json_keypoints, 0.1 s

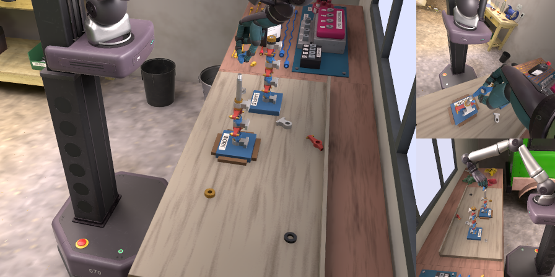R 483 -94 316, -21 -20 -96, -70 72 0, 10, tips 15 29 124, 15 63 125, 7 45 62, -10 43 56, -22 42 51. Base. Camera 662 -1207 864, -19 78 -59, 97 24 0
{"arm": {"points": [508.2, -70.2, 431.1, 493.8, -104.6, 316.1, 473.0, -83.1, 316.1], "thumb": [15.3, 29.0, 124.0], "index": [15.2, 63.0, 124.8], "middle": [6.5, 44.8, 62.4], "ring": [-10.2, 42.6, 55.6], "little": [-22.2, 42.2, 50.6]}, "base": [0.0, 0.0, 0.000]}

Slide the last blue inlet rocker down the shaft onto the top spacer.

{"arm": {"points": [502.3, -91.8, 414.9, 489.6, -125.6, 300.0, 473.6, -113.5, 300.0], "thumb": [16.2, 44.2, 119.7], "index": [17.6, 48.6, 120.7], "ring": [-10.6, 42.1, 56.2], "little": [-21.5, 41.3, 51.3]}}
